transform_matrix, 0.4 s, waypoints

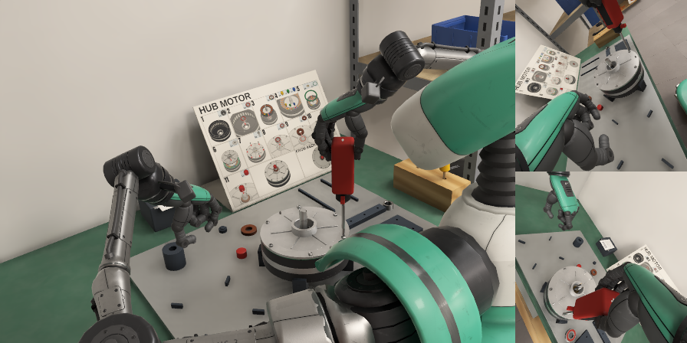R 396 -34 302, 4 -4 -100, 89 46 2, 35, tips 3 19 123, 21 66 125, 5 72 125, -12 73 121, -28 83 110. L 484 237 192, 0 0 -100, -31 95 0, 16, tips 17 -25 106, 17 -69 108, 6 -44 74, -10 -40 66, -21 -39 60. Base. Camera -269 554 742, 76 -46 -46, -56 -83 -9
right matrix: -0.455 0.890 0.039 0.396 0.889 0.456 -0.038 -0.034 -0.051 0.018 -0.999 0.302; gripper: 0.035; thumb: 0.003 0.019 0.123; index: 0.021 0.066 0.125; middle: 0.005 0.072 0.125; ring: -0.012 0.073 0.121; little: -0.028 0.083 0.110
left matrix: -0.952 -0.305 -0.005 0.484 -0.305 0.952 -0.003 0.237 0.006 -0.001 -1.000 0.192; gripper: 0.016; thumb: 0.017 -0.025 0.106; index: 0.017 -0.069 0.108; middle: 0.006 -0.044 0.074; ring: -0.010 -0.040 0.066; little: -0.021 -0.039 0.060
base: 0.000 0.000 0.000

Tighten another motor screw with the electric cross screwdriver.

right matrix: -0.440 0.898 0.027 0.397 0.897 0.440 -0.043 -0.035 -0.050 0.006 -0.999 0.302; gripper: 0.020; thumb: 0.025 0.065 0.105; index: 0.020 0.052 0.121; middle: 0.004 0.060 0.121; ring: -0.012 0.063 0.118; little: -0.028 0.082 0.110
left matrix: -0.954 -0.300 -0.017 0.485 -0.300 0.954 -0.003 0.236 0.017 0.002 -1.000 0.191; gripper: 0.017
base: 0.000 0.000 -0.001
